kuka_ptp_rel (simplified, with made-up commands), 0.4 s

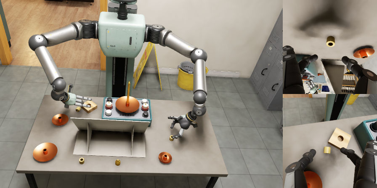R joints 99 47 -125 93 -75 42 49, 394 -274 87, -55 30 -78, 22 95 21, 67, tips 0 -48 145, 23 99 133, 0 36 147, -23 100 131. L joints 92 48 -118 64 -55 41 -67, 607 344 73, 0 -51 -86, 100 0 0, 62, tips 0 41 139, 23 -98 133, 0 -39 141, -23 -102 129. Torso joints 689. Base. Camera 1627 -4 1245, -76 9 -65, 4 99 9

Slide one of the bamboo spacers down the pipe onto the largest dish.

R: PTP_REL {A1 -2.73, A2 -2.91, A3 -0.70, A4 -3.30, A5 -1.01, A6 1.49, A7 11.26}
R: GRIP(55.0)
R: SET_thumb({thumb_x 0.0, thumb_y 1.8, thumb_z -0.5})
R: SET_middle({middle_x 0.0, middle_y -5.3, middle_z 0.0})
L: PTP_REL {A1 0.36, A2 0.15, A3 0.02, A4 0.28, A5 -0.30, A6 -0.02, A7 0.03}
L: GRIP(62.8)
SET_torso({t1 -2.9})
